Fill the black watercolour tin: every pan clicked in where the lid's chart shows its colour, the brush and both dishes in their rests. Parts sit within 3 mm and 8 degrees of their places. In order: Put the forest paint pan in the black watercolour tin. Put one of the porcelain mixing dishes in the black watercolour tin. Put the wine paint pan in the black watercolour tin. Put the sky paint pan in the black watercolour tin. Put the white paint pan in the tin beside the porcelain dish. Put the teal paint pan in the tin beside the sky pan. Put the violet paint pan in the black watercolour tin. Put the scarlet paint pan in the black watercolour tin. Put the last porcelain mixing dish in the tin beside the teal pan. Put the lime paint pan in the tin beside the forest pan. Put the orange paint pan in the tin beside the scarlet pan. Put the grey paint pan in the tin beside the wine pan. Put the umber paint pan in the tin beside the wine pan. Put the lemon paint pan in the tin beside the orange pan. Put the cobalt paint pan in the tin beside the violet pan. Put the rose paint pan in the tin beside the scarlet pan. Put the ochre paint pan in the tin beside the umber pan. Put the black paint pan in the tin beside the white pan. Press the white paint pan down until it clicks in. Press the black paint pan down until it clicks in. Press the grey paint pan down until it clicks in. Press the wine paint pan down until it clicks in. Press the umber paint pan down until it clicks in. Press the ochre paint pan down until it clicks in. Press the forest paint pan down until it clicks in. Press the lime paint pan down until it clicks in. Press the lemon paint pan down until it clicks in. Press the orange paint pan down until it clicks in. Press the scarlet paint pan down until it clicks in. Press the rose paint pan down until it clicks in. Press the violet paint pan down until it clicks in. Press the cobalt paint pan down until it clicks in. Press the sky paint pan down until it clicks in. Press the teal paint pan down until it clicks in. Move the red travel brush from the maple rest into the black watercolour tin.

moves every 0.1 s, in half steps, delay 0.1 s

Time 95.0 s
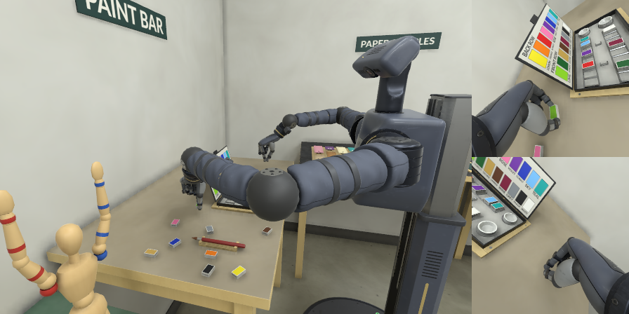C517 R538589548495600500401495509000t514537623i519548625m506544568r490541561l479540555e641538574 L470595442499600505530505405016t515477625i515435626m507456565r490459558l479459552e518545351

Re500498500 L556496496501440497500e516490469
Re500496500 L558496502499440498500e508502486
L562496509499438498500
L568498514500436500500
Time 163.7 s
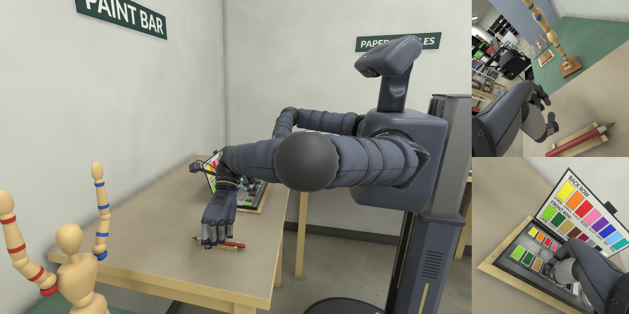C517 R516599470501600499404501527000t509541624i517549625m506545564r490542558l478541553e563535540 L487593381498600495527505596007t517469606i518438608m506456574r490460566l479461560e526526338

R499488503
R494482483
R491488459e476492465
R495520465e478508469
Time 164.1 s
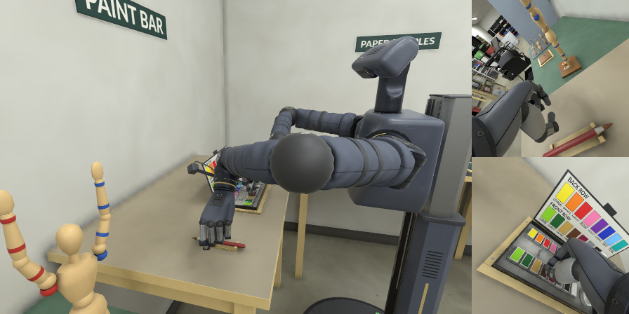C517 R515597469503600499404503527000t510541624i517549625m506545564r489542558l478541552e563534539 L486594381499600495528505596007t517469606i518438608m506456574r490460566l479461560e527526338

R496548490e491524489
R499540503
R500536507
R499514506
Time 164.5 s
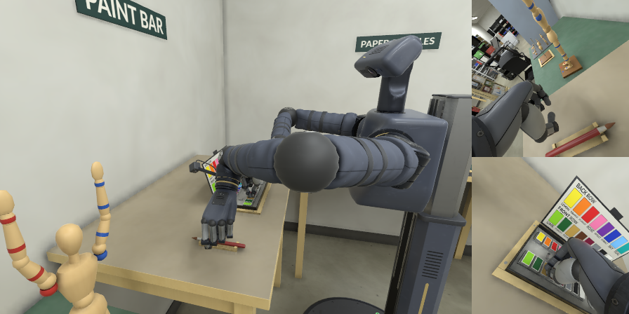C517 R514599464501600499404501527000t509541624i517549625m506545564r489542558l478541552e560536534 L487593381498600495527505596007t517469606i518438608m506456574r490460566l479461560e527526338

R499488506
R499482506
hold
hold
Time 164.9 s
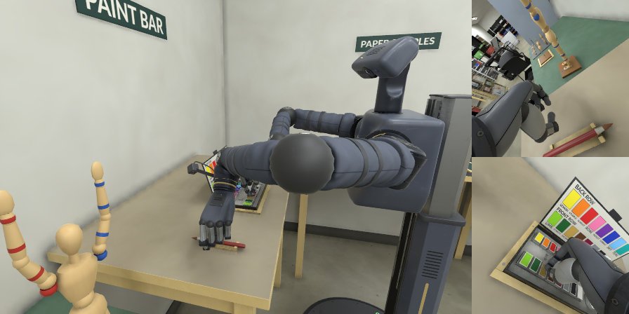C517 R514597464503600499404503527000t510541624i517549625m506545564r489542558l478541552e560534535 L486594381499600495528505596007t517469606i518438608m506456574r490460566l479461560e527526338

hold
R498500501
hold
hold
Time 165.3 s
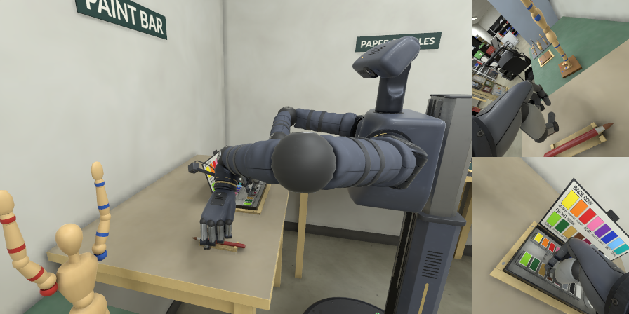C517 R514596465502600499404503527000t510541624i517549625m506545564r489542558l478541552e560534535 L486593381499600495528505596007t517469606i518438608m506456574r490460566l479461560e527526338

Rt505504499i500497499m500499501l501500501
Ri501498499m500499502r500499501
R498500501t505502499i501499499m500499503r500499502l501499502
Rt504500500i500502501m500500504r500499504l501499503
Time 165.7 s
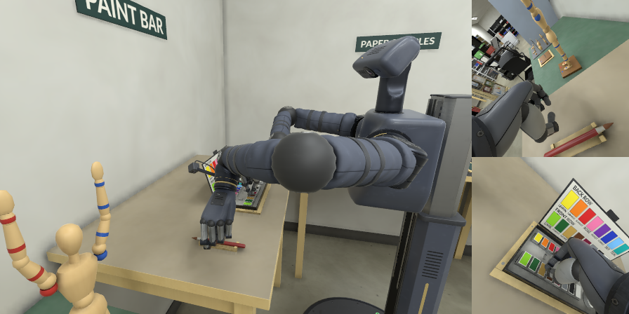C517 R514596465502600499404502527000t510540624i517549625m506544565r490542558l478541553e560534535 L486593381499600495527505596007t517469606i518438608m506456574r490460566l479461560e527526338

Rm500500505r500499504l501499504
R499500491t504503499i500502500m500500504r500499504
R492500468l500500502
R488512458e476502458
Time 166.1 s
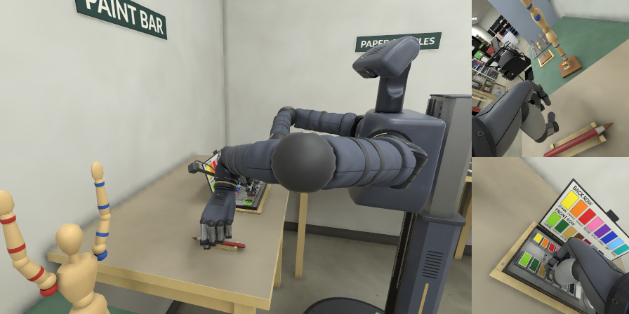C517 R514596464502600499404502527000t511539624i518549625m506544571r490541563l479539557e560534534 L486593381499600495527505596007t517469606i518438608m506456574r490460566l479461560e527526338

R493538474i500501500
R499548494500498500500t503504499
R503538505t504506499i500501500m500500499r500500499l501500499
R500528507t505507499i500497499m500500497r500501497l500500498
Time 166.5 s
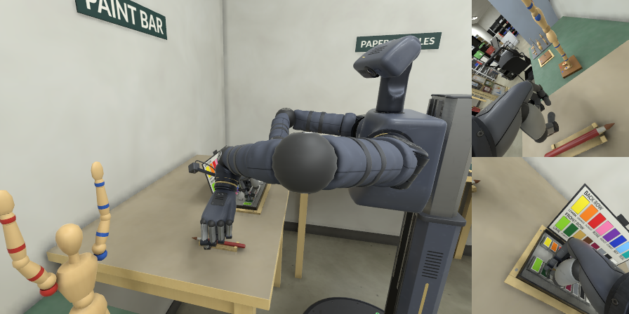C517 R512599458501600499404502527000t509539623i518547624m506544572r490540564l478540558e557536529 L487593381498600495528505596007t517469606i518438608m506456574r490460566l479461560e527526338

R499502506t505507499r500500497
R495482496t505506499i500498499m500500497r500500497l500500498
R490480473t505505499i500499499r500501499l501501499
R492500460t505504500i500499500m500500501r500501500l501500500
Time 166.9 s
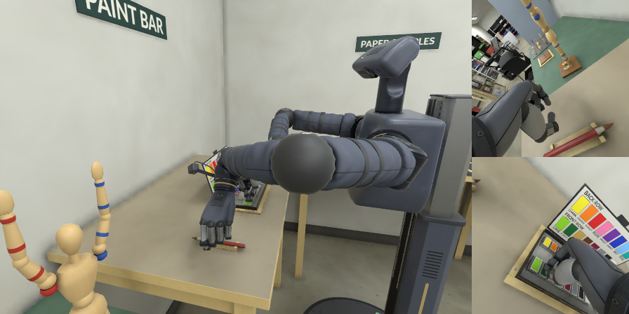C517 R511598458503600499404503527000t511540624i518548624m506544568r490541561l478540555e557535529 L486594381499600495528505596007t517469606i518438608m506456574r490460566l479461560e527527338

R496534474r500500502l501500501e487516475
R499548494i499500500m500500503l500499502e495520492
R500540504t506503500i499503501m500500503r500499503
R500528507t506501500m500500503l500500502
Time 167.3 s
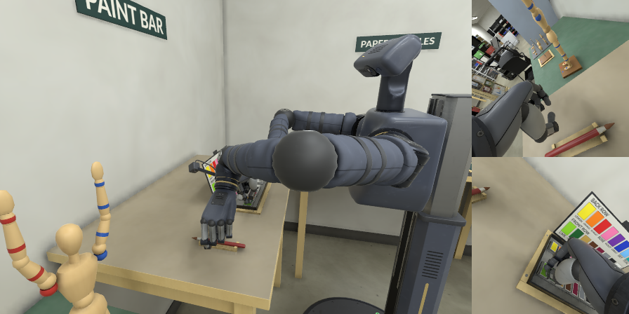C517 R510599452501600499404502526000t509540624i518548625m506544570r490541562l479540556e554536523 L487593381498600495528505596007t517469606i518438608m506456574r490460566l479461560e526526338

R497502507t507502500i500501500r500500502l501500502
R485484509t506504500i500499500
R456482516t506509498i501494498m500500498r500500499l500500499
R434488522m500500497r500500497l500500497e500496500
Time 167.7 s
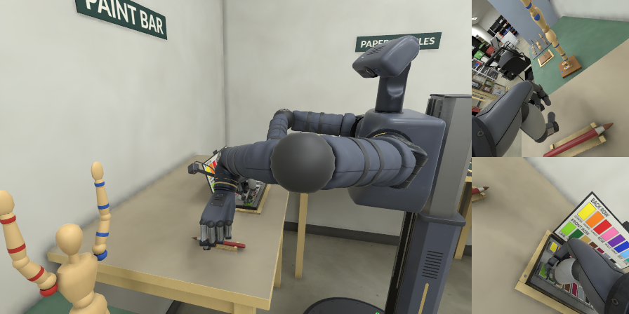C517 R509598453503600499404503526000t511540624i517550625m506544573r490540565l479539558e554535524 L486594381499600495528505596007t517469606i518438608m506456574r490460566l479461560e526526338

R425496523m500500497e496496490
R432510519t504502499i500499499m500500497r500501497l501501498
R464538510m501500500r500501500l500501500
R495548503t504500500i499502500m500500502r500500502l500500502
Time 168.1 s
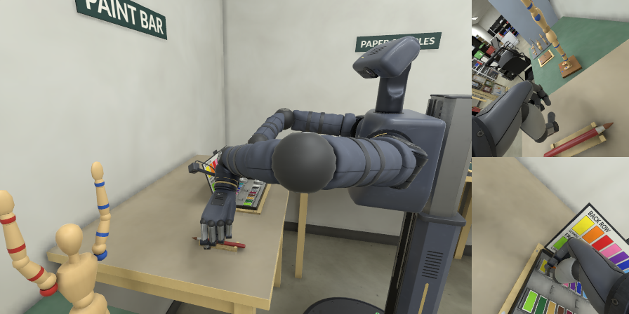C517 R494597457503600499404503527000t511540624i518549625m506544569r490541561l479540555e554536522 L486593381499600495527505596007t517469606i518438608m506456574r490460566l479461560e527526338

R506540501t505505499i499501500m500500504r500499503l500499503
R504528502t505505500i500499500
R501502502m500500501l501500500
R503484512t505502500i500499500
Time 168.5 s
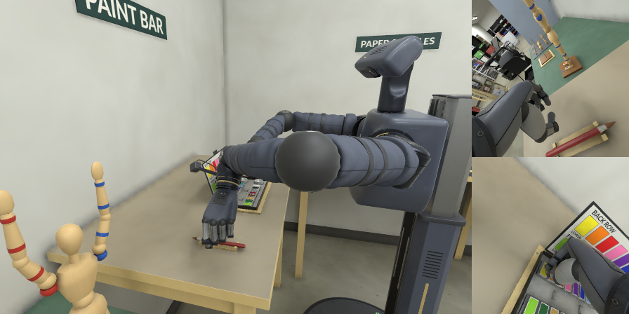C517 R493599457502600499404502526000t510541624i517549625m506544572r490540564l478539558e554538522 L487593381498600495527505596007t517469606i518438608m506456574r490460566l479461560e527526338

R511482533t504504499i500497499e515484531
R518498541t504504499e517490534
R510532524t504505499m500500499r500501499
R500548504
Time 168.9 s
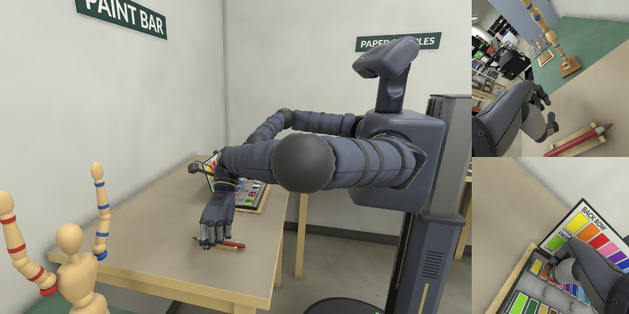C517 R495597463502600499404503526000t511540624i517550625m506544572r490540564l479539557e556535527 L486593381499600495528505596007t517469606i518438608m506456574r490460566l479461560e527527338

R499542498t505503499i500499500
R499530498i500501500m500500501r500500501l500500501
R499502498t505504499i500498499
R503484508t505509498i501494498m500500498r500500498l500500499
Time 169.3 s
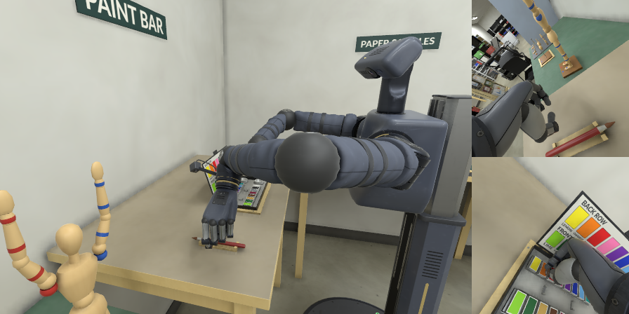C517 R495599464501600499404501527000t510540624i517549625m506544571r490541563l479539557e556537528 L487593381498600495528505596007t517469606i518438608m506456574r490460566l479461560e527527338

R510482531m500500497l500500498
R515498543m500500497r500500497l500500498e518492533
R509534525t504505499i501495499m500500497r500500497l500501498
R500550504t504503499i500498499m500500499r500501499
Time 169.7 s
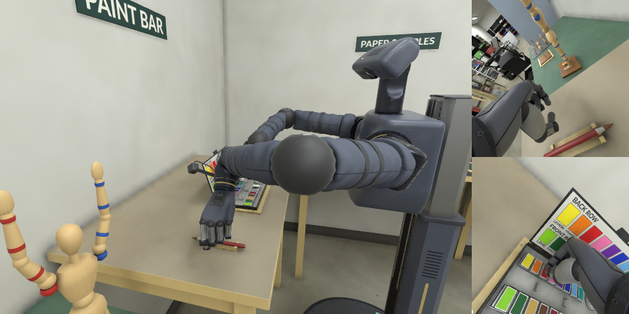C517 R496597469502600499404502527000t511541624i517549625m506544569r490541562l479539556e559535533 L486593381499600495527505596007t517469606i518438608m506456574r490460566l479461560e527527338

R501540497t505502500i500501500m500500502r500500501l500500501
R500528500t506501500m500500504r500500503l501499503
R498502501t506502500i500499500r500499504
R498484501t506501500m500500502
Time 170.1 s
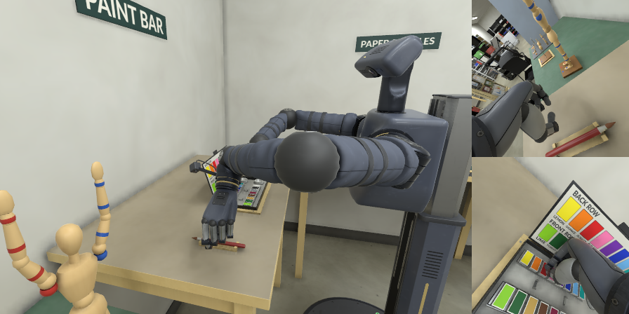C517 R497599469502600499404502526000t509541624i517549625m506544570r490541562l479540556e559537533 L487593381498600495528505596007t517469606i518438608m506456574r490460566l479461560e527526338

R500482500t505502500m500500502l500500501
Rt504508498i501494498m500500499r500500499l500500499
Rm500500497r500500497l500500498
Rt504507498i501495498
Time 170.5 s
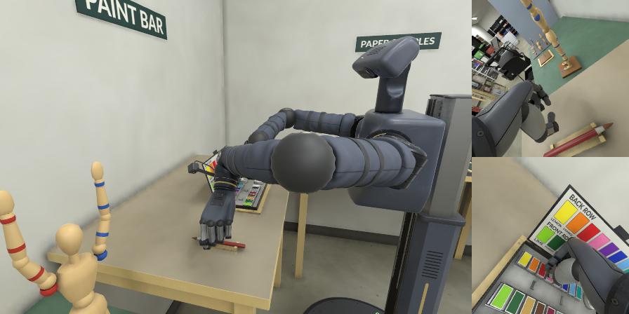C517 R497596469503600499404503526000t512540624i517549625m506544572r491540564l479539558e559536533 L486593381499600495527505596007t517469606i518438608m506456574r490460566l479461560e527526338

Rt504505499i500497499m500500498r499501498l500501498
Rt504502500i500501500m500500501r499501500l500501500
R502498499i500501500m500500502r500500502l500500502
Rt504502500i500501501m500500503r500500503
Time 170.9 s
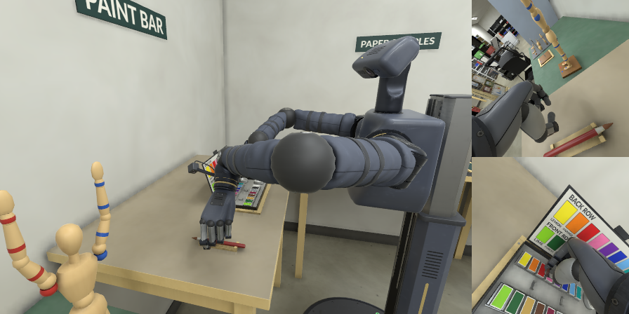C517 R496596470503600499404503526000t511539625i517549625m506544569r490541561l478540556e559535533 L486593381499600495527505596007t517469606i518438608m506456574r490460566l479461560e527526338

Rt503502500i500502501m500500503r500500503l501499502
Rt503503499i500501500r500500502
R504500514t503506498i501496499m500500499r500500499l500500499 L502500503
R512500538m500500497r500500497e519496531 L504500510
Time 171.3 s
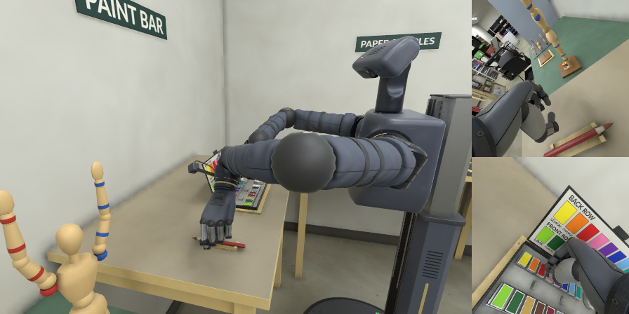C517 R496596469503600499404503526000t513540625i517551625m506544573r490541565l479539558e559535533 L486593381499600495527505596007t517469606i518438608m506456574r490460566l479461560e527526338

R513516539m500500497l500500498e519504531 L507500526
R504544518t502504499m500500497r500501498l500501498e506520510 L512500546
R501546502e498524497 L515510554e475502544
R502538499t504507498i500495498 L513522551
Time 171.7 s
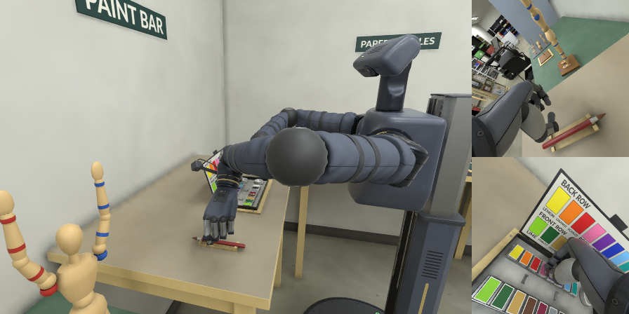C517 R498598475501600499404502526000t512540624i518550625m506544570r490541562l478540556e562536538 L488593387498600495527505596007t517469606i518438608m506456574r490460566l479461560e524526343

R498520501t504507498i500493497m500500498r500500498l501500498 L505532539
R499494503t505508498m500500497r500500497 L499534522
R505482516l500501498 L498524508
R512482538m500501498r500501498 L501510502
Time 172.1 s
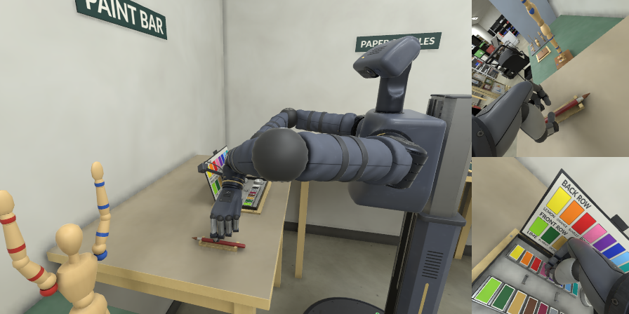C517 R498598476503600499404503526000t512540624i517550625m506544567r490541560l479540554e562536538 L490599395499600495528505596007t517469606i518438608m506456574r490460566l479461560e519527350

R513508537i501493498l500501499
R508542516e506516510
R499546503m500500499
R500540500t504505499i501496499
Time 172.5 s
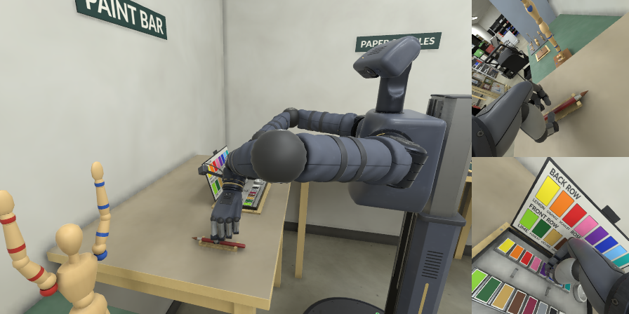C517 R500598481501600499404501526000t511541624i517549625m506545565r490542558l478541553e566536543 L491600396499600495528505596007t517469606i518438608m506456574r490460566l479461560e519528351

R500522500t504504500i500499500m500499502r500499502l501499502
R501492502i500498499m500499504r500499503l501498503
R505482516t504504499i500496499m500499505r500499504
R510482539t504508497i501492497m500500502r500500501l500500501
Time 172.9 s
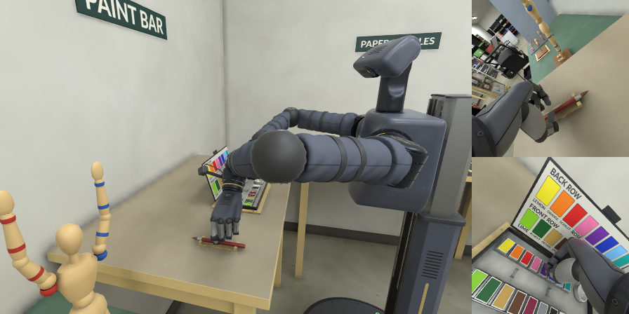C517 R500598481503600499404503526000t512541625i517551625m506544567r490541560l479540554e566536543 L490601395499600495528505596007t517469606i518438608m506456574r490460566l479461560e519528351

R513508537m500501498r499501498l500501499
R508542516m500500497l500501498e504518507
R498546501m500500497r500501497l500501498e495518496
R499538498l500500498e494516494
